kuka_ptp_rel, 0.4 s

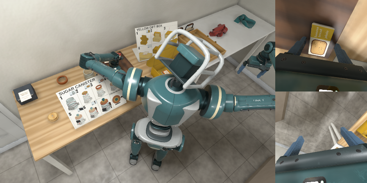R joints 7 114 7 101 116 -99 13, 346 -461 401, 0 0 -100, 0 100 0, 110. L joints 84 73 -115 95 -96 59 -16, 400 433 39, 0 1 -100, -65 -76 -1, 84. Torso joints 450. Base. Camera -498 112 1159, 57 7 -82, 22 -97 7

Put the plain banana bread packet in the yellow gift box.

L: PTP_REL {A1 -1.23, A2 -0.87, A3 -0.25, A4 -1.07, A5 -0.10, A6 -1.42, A7 0.03}
